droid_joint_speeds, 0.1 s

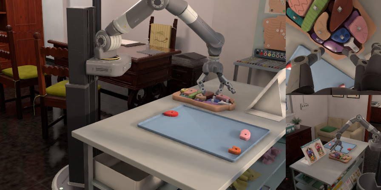R joints 23 46 37 94 -50 59 0, 652 33 915, 1 1 -100, 98 20 1, 54, tips 0 -40 176, 30 118 163, 0 38 178, -30 119 161. Torso joints 783. Base. Camera 597 -1759 1450, -17 93 -31, 98 19 4

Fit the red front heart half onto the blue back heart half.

[0.30, -0.44, -0.26, 0.66, 0.46, -0.51, 1.36, 0.64, 0.000, 0.000, 0.000, 0.000, 0.000, 0.000, 0.000, 0.000, 0.000, 0.000, 0.000, 0.000, 0.000, 0.000, 0.000, 0.00]
